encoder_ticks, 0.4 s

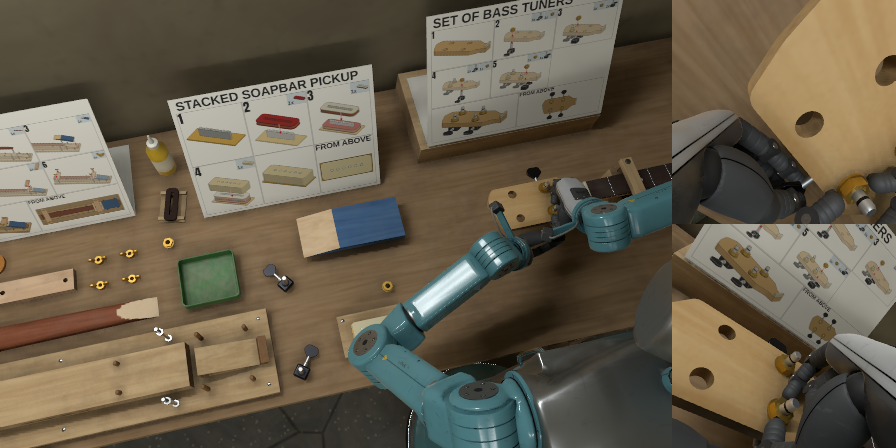R joints 84 26 -92 126 42 -105 110, 419 -82 153, 2 0 -100, 96 -26 2, 12, tips 19 28 107, 18 65 108, 7 45 62. L joints 34 23 -54 120 51 -67 168, 373 -77 132, 18 -98 -10, 3 -9 100, 0, tips 15 -39 124, 25 -54 126, 6 -54 125. Torso joints 357. Base. Camera 56 447 1273, 36 -7 -93, -20 -98 0
2999,2347,1005,3479,2527,849,3298,12,19,28,107,18,65,108,7,45,62,2433,2308,1432,3409,2624,1281,3957,0,15,-39,124,25,-54,126,6,-54,125,357,0,0,2048

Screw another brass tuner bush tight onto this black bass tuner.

3013,2408,994,3512,2507,967,3163,15,18,25,106,17,68,108,7,43,73,2434,2307,1432,3409,2623,1280,3957,0,16,-53,119,22,-45,122,6,-49,123,357,0,0,2048
